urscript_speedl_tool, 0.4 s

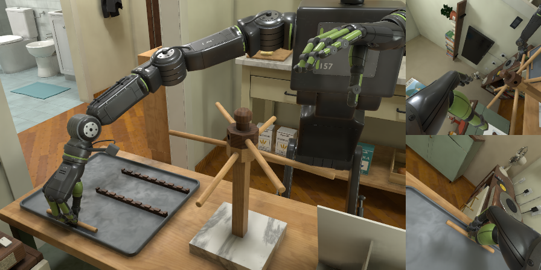R -336 575 681, 0 100 3, -46 2 -89, 0, tips 15 43 125, 24 51 126, 6 52 125, -10 41 61, -21 40 55. L 207 205 572, -49 76 -43, 83 56 6, 96, tips 15 12 123, 21 -106 124, 4 -106 125, -13 -107 122, -28 -104 102. Base. Camera 1430, -1 46 89, 100 3 0

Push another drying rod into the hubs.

speedl(in_tool([-0.002, -0.001, 0.014, 0.00, 0.00, 0.02]), a=5) # right
rq_move(255) # right
set_thumb([0.000, 0.000, 0.000]) # right
set_index([0.000, 0.000, 0.000]) # right
set_middle([0.000, 0.000, 0.000]) # right
set_ring([0.000, 0.000, 0.000]) # right
set_little([0.000, 0.000, 0.000]) # right
speedl(in_tool([0.000, 0.000, 0.000, 0.00, 0.00, 0.00]), a=5) # left
rq_move(0) # left
set_thumb([0.000, 0.000, 0.000]) # left
set_index([0.000, 0.000, 0.000]) # left
set_middle([0.000, 0.000, 0.000]) # left
set_ring([0.000, 0.000, 0.000]) # left
set_little([0.000, 0.000, 0.000]) # left
set_base([0.000, 0.000, 0.000])
